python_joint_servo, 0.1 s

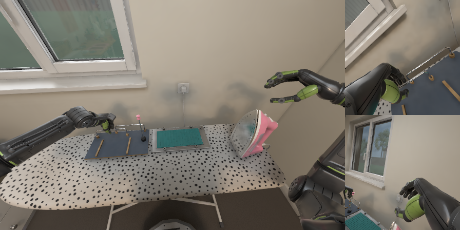R joints 28 38 41 107 91 -94 1, 426 -372 1202, 36 67 -65, 79 15 60, 36, tips 15 22 124, 21 72 125, 4 73 125, -12 73 122, -27 75 109. L joints 64 54 -73 94 49 -59 46, 573 280 916, 0 -1 -100, -100 0 0, 17, tips 15 -31 124, 21 -63 125, 4 -64 125, -13 -64 121, -28 -66 109. Torso joints 458. Base. Head -6 43. Camera 105 -9 1432, 73 -7 -68, -10 -100 0
right.servo_j([0.493, 0.663, 0.711, 1.872, 1.589, -1.641, 0.024])
right.gripper.move(0.036)
right.move_thumb(0.015, 0.022, 0.124)
right.move_index(0.021, 0.072, 0.125)
right.move_middle(0.004, 0.073, 0.125)
right.move_ring(-0.012, 0.073, 0.122)
right.move_little(-0.027, 0.075, 0.109)
left.servo_j([1.119, 0.938, -1.271, 1.642, 0.858, -1.023, 0.807])
left.gripper.move(0.017)
left.move_thumb(0.015, -0.031, 0.124)
left.move_index(0.021, -0.063, 0.125)
left.move_middle(0.004, -0.064, 0.125)
left.move_ring(-0.013, -0.064, 0.121)
left.move_little(-0.028, -0.066, 0.109)
torso.move(0.458)
base.move(0.000, 0.000, 0.000)
head.move(-0.098, 0.750)

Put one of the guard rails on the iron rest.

right.move_thumb(0.015, 0.021, 0.125)
right.move_middle(0.004, 0.073, 0.126)
right.move_ring(-0.012, 0.074, 0.122)
left.servo_j([1.116, 0.942, -1.271, 1.650, 0.857, -1.024, 0.811])
left.gripper.move(0.011)
left.move_thumb(0.015, -0.034, 0.124)
left.move_index(0.021, -0.058, 0.125)
left.move_middle(0.004, -0.060, 0.125)
left.move_ring(-0.013, -0.059, 0.121)
left.move_little(-0.028, -0.060, 0.109)
head.move(-0.100, 0.750)
